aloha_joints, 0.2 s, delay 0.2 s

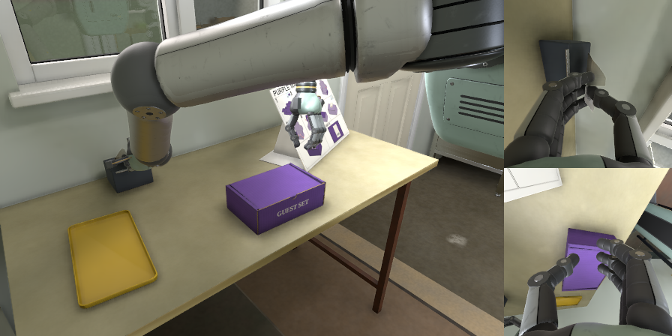R joints 103 14 -129 82 -49 32 -34, 547 -59 148, -20 19 -96, -95 -29 14, 26, tips 0 -23 144, 23 22 146, 0 21 146, -23 22 146. L joints 76 42 -122 65 15 -22 -73, 823 366 132, 92 -1 -39, 39 -1 92, 0, tips 0 6 144, 23 0 144, 0 -7 147, -23 -3 144. Torso joints 772. Base. Camera -101 609 544, 72 -52 -46, -60 -80 -2
[1.328, 0.736, -2.132, 1.133, 0.253, -0.389, -1.266, 0.00, 0.000, 0.006, 0.144, 0.023, 0.000, 0.144, 0.000, -0.007, 0.147, -0.023, -0.003, 0.144, 1.803, 0.241, -2.247, 1.430, -0.858, 0.560, -0.593, 0.21, 0.000, -0.023, 0.144, 0.023, 0.022, 0.146, 0.000, 0.021, 0.146, -0.023, 0.022, 0.146, 0.772, 0.000, 0.000, 0.000]

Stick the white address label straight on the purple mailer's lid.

[1.545, 0.909, -2.094, 1.472, -0.190, -0.414, -1.196, 0.00, 0.000, 0.000, 0.141, 0.023, 0.001, 0.144, 0.000, 0.003, 0.143, -0.023, -0.003, 0.144, 1.814, 0.305, -2.225, 1.526, -0.813, 0.436, -0.835, 0.18, 0.000, -0.022, 0.144, 0.023, 0.022, 0.146, 0.000, 0.019, 0.146, -0.023, 0.022, 0.146, 0.770, 0.000, 0.000, 0.000]
